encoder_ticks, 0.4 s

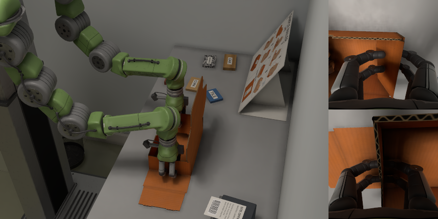R joints -11 17 5 80 137 123 56, 528 -112 6, 4 0 -100, -4 100 0, 0, tips 19 -8 128, 18 6 130, -18 6 125, -18 -10 128. L joints -13 -5 45 64 49 -128 -28, 492 87 49, 1 -6 -100, -4 100 -6, 24, tips 18 37 140, 18 -3 129, -18 -3 128, -18 39 146. Torso joints 731. Base. Camera 876 -1179 1253, -24 72 -65, 96 29 -4
1924,2237,2104,2953,3606,3448,2681,0,19,-8,128,18,6,130,-18,6,125,-18,-10,128,1897,1986,2557,2779,2605,589,1733,24,18,37,140,18,-3,129,-18,-3,128,-18,39,146,731,0,0,2048

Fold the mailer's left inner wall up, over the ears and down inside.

1926,2245,2090,2929,3619,3435,2693,0,19,10,115,18,-22,105,-18,-20,108,-18,20,108,1887,2001,2533,2768,2562,603,1727,5,18,28,136,18,3,127,-18,3,128,-18,27,140,726,0,0,2048
